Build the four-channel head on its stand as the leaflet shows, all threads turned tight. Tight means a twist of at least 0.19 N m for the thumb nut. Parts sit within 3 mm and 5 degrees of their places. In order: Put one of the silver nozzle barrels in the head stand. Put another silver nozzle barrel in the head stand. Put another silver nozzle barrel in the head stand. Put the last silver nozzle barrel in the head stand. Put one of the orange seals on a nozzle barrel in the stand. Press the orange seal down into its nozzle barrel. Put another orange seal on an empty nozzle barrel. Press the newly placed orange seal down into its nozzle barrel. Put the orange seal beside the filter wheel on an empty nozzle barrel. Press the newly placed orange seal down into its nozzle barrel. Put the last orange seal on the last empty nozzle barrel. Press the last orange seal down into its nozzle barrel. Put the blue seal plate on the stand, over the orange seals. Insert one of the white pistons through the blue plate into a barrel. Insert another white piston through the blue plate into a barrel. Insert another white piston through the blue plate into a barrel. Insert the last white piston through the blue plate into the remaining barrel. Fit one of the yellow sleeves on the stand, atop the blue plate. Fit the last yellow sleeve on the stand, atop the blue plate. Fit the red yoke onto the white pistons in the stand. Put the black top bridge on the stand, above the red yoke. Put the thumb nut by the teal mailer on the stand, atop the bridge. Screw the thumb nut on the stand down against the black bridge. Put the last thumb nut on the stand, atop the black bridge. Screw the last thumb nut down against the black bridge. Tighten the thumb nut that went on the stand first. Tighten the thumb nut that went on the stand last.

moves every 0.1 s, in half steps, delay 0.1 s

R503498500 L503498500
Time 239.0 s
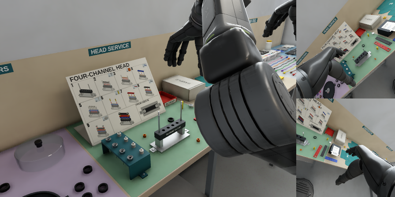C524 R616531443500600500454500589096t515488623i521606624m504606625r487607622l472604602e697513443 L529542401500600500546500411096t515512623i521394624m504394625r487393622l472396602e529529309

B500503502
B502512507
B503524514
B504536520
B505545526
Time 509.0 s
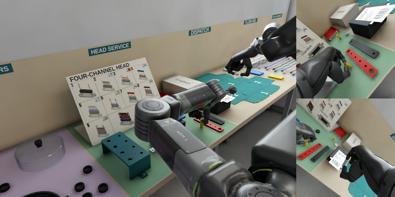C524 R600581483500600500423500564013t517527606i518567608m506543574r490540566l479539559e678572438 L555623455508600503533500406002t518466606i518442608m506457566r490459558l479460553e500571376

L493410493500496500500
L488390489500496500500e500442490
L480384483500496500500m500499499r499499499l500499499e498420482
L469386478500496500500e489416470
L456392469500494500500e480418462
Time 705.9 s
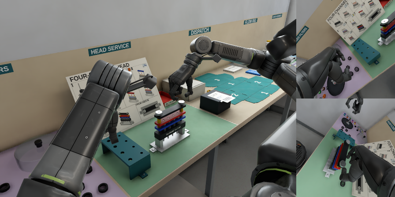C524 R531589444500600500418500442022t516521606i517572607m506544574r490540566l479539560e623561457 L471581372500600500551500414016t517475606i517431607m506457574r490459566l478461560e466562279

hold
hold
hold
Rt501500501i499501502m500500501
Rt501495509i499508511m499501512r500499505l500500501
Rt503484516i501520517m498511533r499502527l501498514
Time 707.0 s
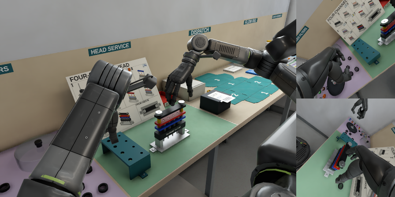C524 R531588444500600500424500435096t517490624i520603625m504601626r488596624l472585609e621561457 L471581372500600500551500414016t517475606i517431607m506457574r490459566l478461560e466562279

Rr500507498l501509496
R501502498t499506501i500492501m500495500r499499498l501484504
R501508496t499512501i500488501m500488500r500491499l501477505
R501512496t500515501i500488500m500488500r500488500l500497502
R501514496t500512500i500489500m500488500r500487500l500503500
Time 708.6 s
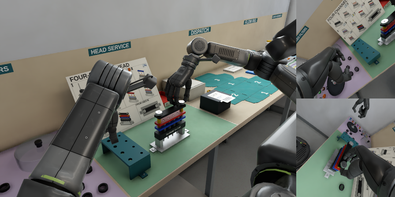C524 R530591443500600500424500435029t515526623i520568624m504571625r488570621l472571609e621562457 L471581372500600500551500414016t517475606i517431607m506457574r490459566l478461560e466562279

Rt503528489i500486496m500491498r500497500l501497500
Ri499484495m500493499r500495500l500495500
Rt502527489i499482494r500495500l500495500
Rt502528489i499482494m501495499r500496500l500495500
hold
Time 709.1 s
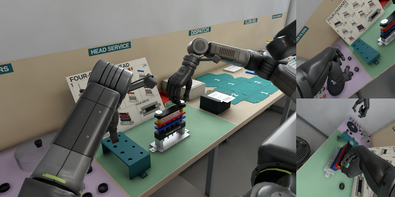C524 R531591444500600500424500435017t516531623i521564624m504562624r488563621l472565609e621562457 L471581372500600500551500414016t517475606i517431607m506457574r490459566l478461560e466562280

Rt503529488l500499500
Rr500499500
hold
R500498497502512501500
R503498500502540501500
R504498501500564500500e551478497
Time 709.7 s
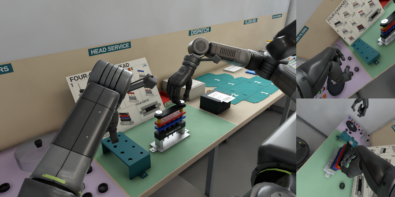C524 R531591444500600500421500439017t516531623i521564625m505562624r488560621l472563609e622562457 L471581372500600500551500414016t517475606i517431607m506457574r490459566l478461560e466562279

R503498502499576502500
R502498501499564502500t507528488m500493497
R500498503500538503500
Rt512527489m500491497
Rt512524491i498483494m500494498
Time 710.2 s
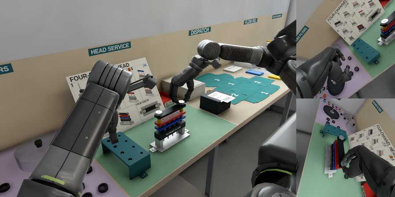C524 R531591444499600500402499481016t510532622i522564625m504562624r488560621l472563609e631558457 L471581372500600500551500414016t517475606i517431607m506457574r490459566l478461560e466562279

Rt513527489i498481493
R503498500501504498500
R503498500501526498500
R502498497500554500500
R502498497500572500500e508460489
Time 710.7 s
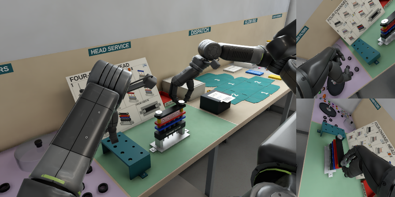C524 R531591444500600500400500492015t511532622i522565625m504561624r488560621l472563609e631557456 L471581372500600500551500414016t517475606i517431607m506457574r490459566l478461560e466562279

R502498497500574500500t514527489
R501498498500552500500
Rt516526489i498479492
hold
Rt517526489m500499500
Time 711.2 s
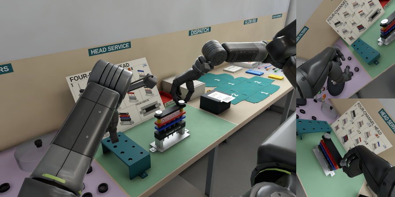C524 R531591445499600500406499533012t510534622i521565625m504558623r488560621l472563609e632550454 L471581372500600500551500414016t517475606i517431607m506457574r490459566l478461560e466562280

hold
R497498493t511515495i499488496
R493498493t501501500i500499500m500500499
R492498494t500499500i500501500m500501500r500501500l500501500
Rt501499500i500502500m500502500r500502500l500502500
Rt502500499i500503500m500503500r500503500l500503500
R498498496t503500499i500504500m500503500r500504500l500503500
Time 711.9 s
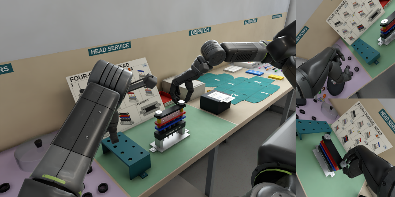C524 R530591445500600500406500533018t507529623i521566625m504559623r488562621l472564609e630550454 L471581372500600500551500414016t517475606i517431607m506457574r490459566l478461560e466562279

Rt505494500i500507500m500509501r500510500l500510500
Rt508492501i500505500m500510502r500509500
R501498496500492500500t510492502r500507500l500507500
R502498497500478500500m500504502
R503498500500456500500t501500501m500502501
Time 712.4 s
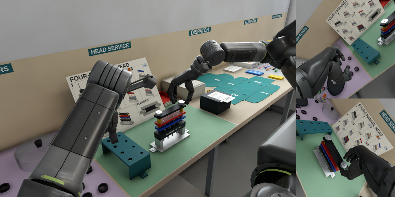C524 R530591444500600500405500530036t515520624i521572625m504570624r488572621l472574609e630550454 L471581372500600500551500414016t517475606i517431607m506457574r490459566l478461560e466562279

R503498500500434500500
R504500498500420500500m500501500e490534510
R504498498500416500500
R502498497500422500500
R502498497500438500500
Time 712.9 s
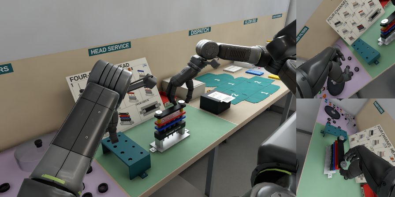C524 R530591444500600500404500472036t515521624i521572625m504572625r488573621l472574609e629557457 L471581372500600500551500414016t517475606i517431607m506457574r490459566l478461560e466562279

R502498497500458500500
hold
hold
hold
hold
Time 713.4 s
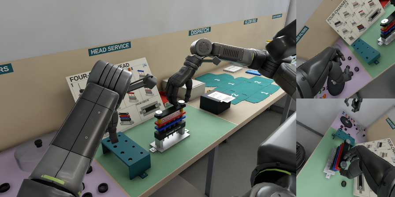C524 R530591443500600500414500449036t515521624i521572625m504572625r488573621l472574609e624561457 L471581372500600500551500414016t517475606i517431607m506457574r490459566l478461560e466562279

Rt500502500i500499500m500498500r500498500l500498500
Rt500505500i500496500m500495500r500495500l500495500
Rm500495500l500495500
Rt500504500i500496500m500495500r500495500l500495500
Rt500499500i500496500m500495500r500495500l500495500
Rm500495500r500495500l500495500
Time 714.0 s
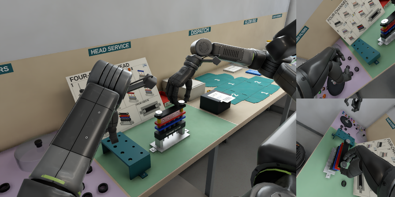C524 R530591443500600500414500449027t515525624i521568625m504566625r488567621l472569609e624561457 L471581372500600500551500414016t517475606i517431607m506457574r490459566l478461560e466562279

Ri500496500m500495500r500495500l501495500
Ri500496500m500495500r500495500l501495500
Ri500496500m500495500r500495500l500495500
Ri500496500m500495500r500495500l500495500
Ri500496500m500499500r500495500l500495500
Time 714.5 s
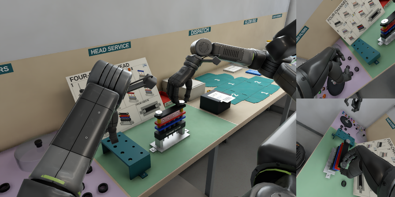C524 R530591443500600500414500449022t515524624i521562625m504559626r488559622l472561609e624561457 L471581372500600500551500414016t517475606i517431607m506457574r490459566l478461560e466562279

Rt500507499i500498499m500498499r500497500l500498500
Rt501520495i500492497m500495497
Rt503531489i499486494m500492496
Rt502524492i499488496m500493497
Rt502524493i499486496m501491497r500498500l500498500
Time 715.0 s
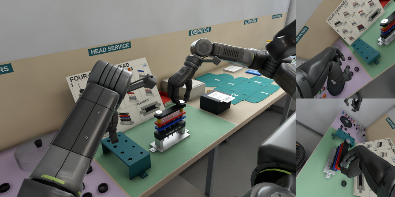C524 R530591443500600500414500449017t516528624i521561625m504558625r488555622l472558609e624561457 L471581372500600500551500414016t517475606i517431607m506457574r490459566l478461560e466562279

hold
Ri500486495r500499500
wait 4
R501500498
hold
hold
R504500501500528500500t502528490i498486495m500491496e524486498
R509500501500558500500t502531488i498484494m500490495
R509500501500574500500t503534486i498482493m500489495
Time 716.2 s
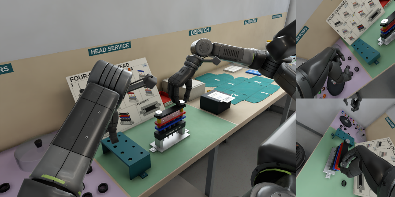C524 R530591443500600500411500454017t515527624i522560625m504558626r488554622l472556609e625560457 L471581372500600500551500414016t517475606i517431607m506457574r490459566l478461560e466562279

R508500503500572500500t507533486m501487493
R505500504500550500500t510532487m502485493
Rt513531487i499481492m502485493
hold
hold
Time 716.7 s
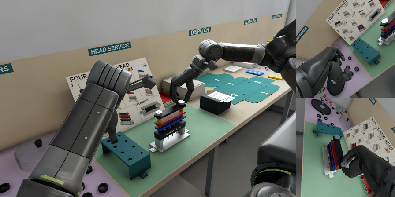C524 R530591444500600500400500498015t509530623i522561626m505559626r488554622l472556609e631555456 L470581372500600500551500414016t517475606i517431607m506457574r490459566l478461560e466562279

hold
R507500497500530500500t513530488i496480491e506482495
R505500496500558500500
R505500496500576500500t515530488i497479491
R505500496501574498500e479454485
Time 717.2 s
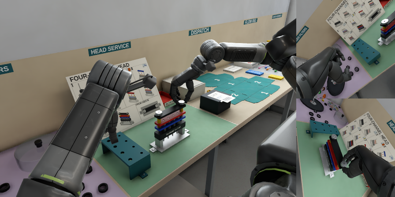C524 R530591444499600500401499516015t508530623i521561625m505559626r488554622l472556609e632552455 L471581372500600500551500414016t517475606i517431607m506457574r490459566l478461560e466562279

R505500494500550500500t519530487
Rt519529487i496478490m500490495
hold
Rt521528488i495479491
hold
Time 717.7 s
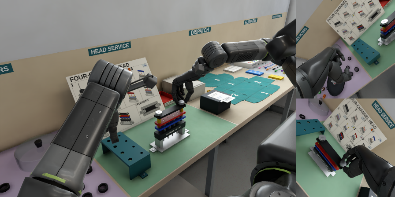C524 R531591445499600501413499549010t508533622i524562625m504555624r488554622l472556609e630546453 L471581372500600500551500414016t517475606i517431607m506457574r490459566l478461560e466562279

R499500492t512515496i497489496m500496498
R495500494t500501500i501500500m500501500
R492500494t500499500i501501500r500501500l500501500
Rt501499499i501502500m500502500r500502500l500502500
Rt502499499i501503500m500502500r500503500l500503500
R498500496498500499500t503499500i501504501m500503500r500504500l500504500
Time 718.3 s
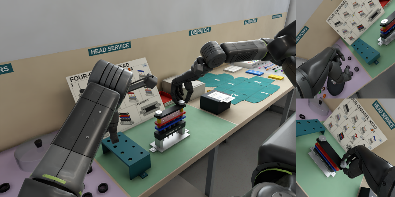C524 R530591445499600501413499549015t504529622i524562625m504557624r488555622l472557609e629546453 L471581372500600500551500414016t517475606i517431607m506457574r490459566l478461560e466562279

Rt507494501i500511500m500513500r500511500l500512500
Rt510491502i498515500m500514500r500516500l500512500
R500498497500492500500t512491502i497512500m500511501r500513500
R501496498500478500500t509494501i497502500l500508500
R504498498500458500500t502500500i498497500
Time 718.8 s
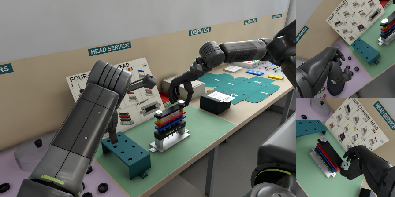C524 R529591444500600500411500546040t516519624i523576625m504571625r488572622l472570609e628546453 L471581372500600500551500414016t517475606i517431607m506457574r490459566l478461560e466562279

R506498499500438500500t498503500
R506498499500424500500
R504498498500418500500
R504498498502414501500e487536511
R505498494500414500500i501497500
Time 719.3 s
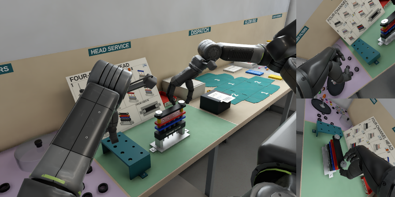C524 R530591444500600500400500490038t515521624i520575625m504572625r488573622l472575609e630554456 L471581372500600500551500414016t517475606i517431607m506457574r490459566l478461560e466562279

R505498489500414500500
R506498482498414499500i503494500
R509498477498424499500i505492500
R513498472498438496500i507492499e452512498
R517498470498456496500i509492499e465504497
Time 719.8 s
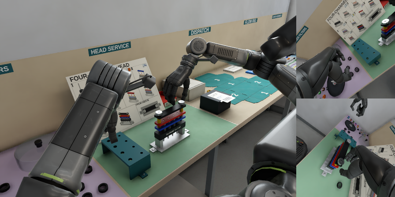C524 R528591447498600501425499433037t515521624i514575626m503572625r488573622l472575609e621562458 L470581373500600500551500414016t517475606i517431607m506457574r490459566l478461560e466563279

Ri510492499
Ri510493499
R525496469497486493500i511493499
hold
Ri512492499
